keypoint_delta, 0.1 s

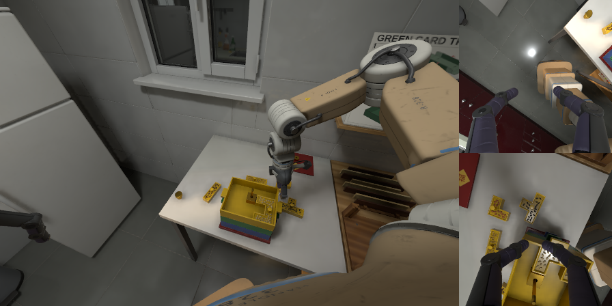R 188 504 341, 18 98 2, -1 2 -100, 21, tips 0 -19 146, 0 18 146. L -379 313 94, 0 100 0, 90 0 44, 59, tips 0 38 146, 0 -38 146. Base. Head -26 43. Camera 1479, 0 68 73, 100 0 0

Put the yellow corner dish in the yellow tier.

R524519537498497518508500509t500500500i500500500 L500500500504500503496500499t500500500i500500500 B500500500
